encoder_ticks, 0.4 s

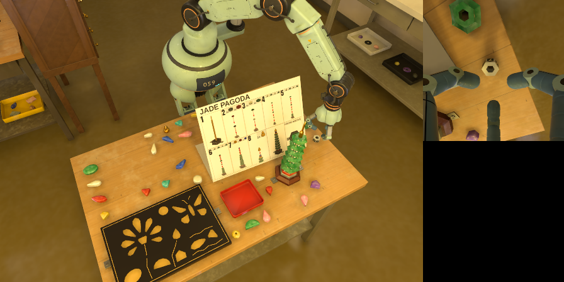R joints -26 52 77 -5 43 -5, 523 265 60, 1 0 -100, 83 56 1, 39, tips 0 -27 132, 24 14 132, -24 14 132. Torso joints 270. Base. Camera 1027 -472 1029, -55 26 -79, 45 89 -2
1757,2639,2923,1990,2542,1989,39,0,-27,132,24,14,132,-24,14,132,270,0,0,2048

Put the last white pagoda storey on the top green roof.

1758,2662,2928,1987,2513,1986,39,0,-27,132,24,14,132,-24,14,132,270,0,0,2048
